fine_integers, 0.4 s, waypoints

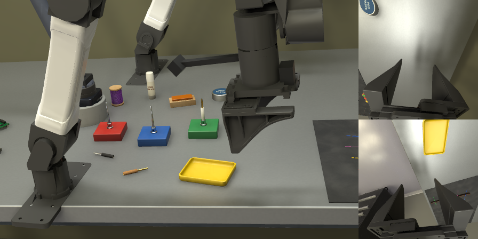R 399 -294 973, 8 3 -100, 3 100 3, 75. L 398 295 971, -4 -5 -100, 2 100 -5, 75. Camera 517 -1046 1362, -25 87 -42, 97 23 -9
39863,-29430,97260,504,30652,427,7500,39760,29481,97095,-352,-31003,766,7500

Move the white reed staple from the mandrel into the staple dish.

39640,-28656,97274,1187,30736,555,3011,39760,29481,97095,-352,-31003,766,7500
